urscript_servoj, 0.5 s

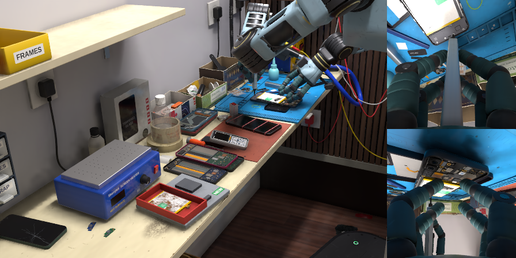R joints 18 44 -70 123 3 -50 -49, 379 -23 44, 54 46 -70, -66 75 -2, 20, tips 19 -17 131, 19 19 131, -19 18 131, -19 -18 131. L joints 49 10 -61 81 -140 90 131, 510 -1 85, 18 -7 -98, 26 97 -2, 7, tips 19 13 131, 19 -10 131, -19 -4 129, -19 6 130. Torso joints 691. Base. Camera -528 1255 645, 66 -62 -42, -70 -71 -5
servoj([0.3190, 0.7617, -1.2141, 2.1506, 0.0522, -0.8702, -0.8616]) # right
rq_move(210) # right
set_thumb([0.019, -0.017, 0.131]) # right
set_index([0.019, 0.019, 0.131]) # right
set_middle([-0.019, 0.018, 0.131]) # right
set_ring([-0.019, -0.018, 0.131]) # right
servoj([0.8601, 0.1694, -1.0690, 1.4111, -2.4423, 1.5709, 2.2946]) # left
rq_move(239) # left
set_thumb([0.019, 0.013, 0.131]) # left
set_index([0.019, -0.010, 0.131]) # left
set_middle([-0.019, -0.004, 0.129]) # left
set_ring([-0.019, 0.006, 0.130]) # left
set_torso([0.691])
set_base([0.000, 0.000, 0.0000])

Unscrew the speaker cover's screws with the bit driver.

servoj([0.3168, 0.7568, -1.2175, 2.1161, 0.0647, -0.8399, -0.8598]) # right
rq_move(200) # right
set_thumb([0.021, -0.021, 0.132]) # right
servoj([0.9920, 0.1920, -1.1826, 1.2928, -2.0522, 1.4808, 1.0024]) # left
rq_move(255) # left
set_thumb([0.018, -0.003, 0.124]) # left
set_index([0.018, 0.014, 0.118]) # left
set_middle([-0.019, 0.015, 0.118]) # left
set_ring([-0.019, -0.015, 0.118]) # left
set_torso([0.690])
